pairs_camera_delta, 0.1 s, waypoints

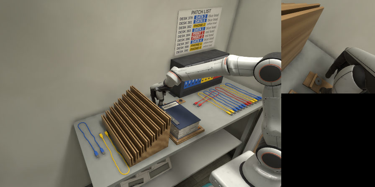R 109 71 1111, 2 85 53, -49 -45 75, 17, tips 22 40 177, 22 93 178, 9 62 106, -14 57 94, -31 55 85. Base. Camera 705, -1 -85 -53

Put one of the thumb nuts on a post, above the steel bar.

position x=-15 y=+13 z=+8 rotation rx=+0.2 ry=+0.0 rz=-0.1 grip=+1 thumb thumb_x=+0 thumb_y=+0 thumb_z=+0 index index_x=+0 index_y=+0 index_z=+0 middle middle_x=+0 middle_y=+0 middle_z=+0 ring ring_x=+0 ring_y=+0 ring_z=+1 little little_x=+0 little_y=+0 little_z=+0 | base forward=+0 left=+0 turn_left=+0.0
